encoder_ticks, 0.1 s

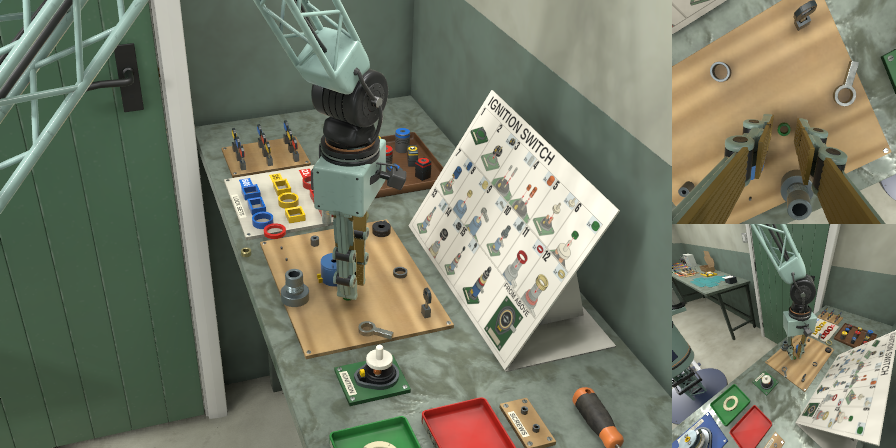R joints -35 49 99 0 32 71, 693 465 41, 0 0 -100, -59 -81 0, 30. Torso joints 162. Base. Camera 348 -676 938, 23 80 -55, 96 -28 -2
1650,2607,3170,2050,2415,2858,30,162,0,0,2048

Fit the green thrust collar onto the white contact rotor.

1650,2609,3171,2050,2412,2857,30,162,0,0,2048
